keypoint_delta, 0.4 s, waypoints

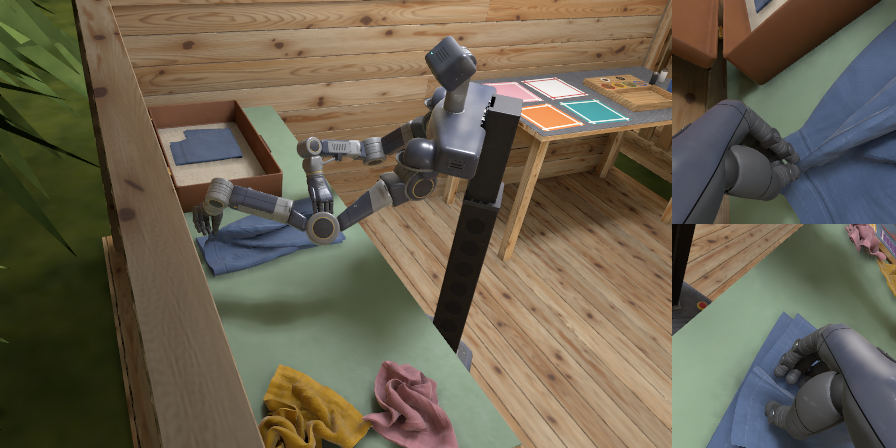R 52 1138 1666, 0 100 0, 45 0 -89, 26, tips 15 26 124, 21 68 126, 4 68 125, -13 68 121, -28 70 109. L -290 1082 1453, 0 100 -1, 49 -1 -87, 0, tips 16 -40 124, 22 -52 126, 4 -47 125, -13 -47 121, -28 -49 110. Base. Camera 1165, 5 58 82, 100 -9 0

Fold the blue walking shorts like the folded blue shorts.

R516503506501500505500500495t500500500i500500500m500500500r500500500l500500500 L500500500t506456471i496529484m502513492r500500500l500500500 B500500500
